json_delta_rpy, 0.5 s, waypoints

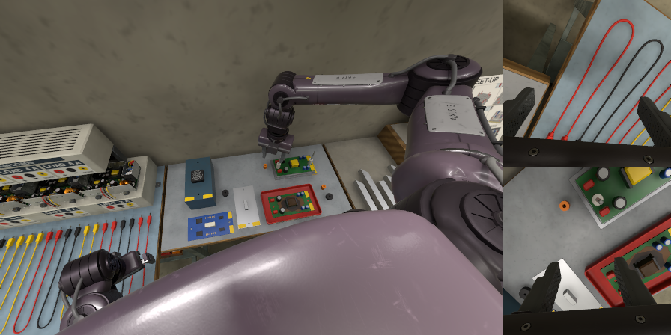R 458 -262 179, 1 0 -100, -68 -73 0, 57. L 278 290 132, 10 15 -98, -18 97 13, 110. Base. Camera 117 -28 751, 49 -21 -85, -39 -92 0

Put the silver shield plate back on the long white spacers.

{"right": {"position": {"x": -51.0, "y": 97.3, "z": -45.3}, "rotation": {"roll": 0.3, "pitch": 0.4, "yaw": -34.5}}, "left": {"position": {"x": 0.0, "y": -0.1, "z": -0.2}, "rotation": {"roll": 0.0, "pitch": 0.1, "yaw": 0.0}}}
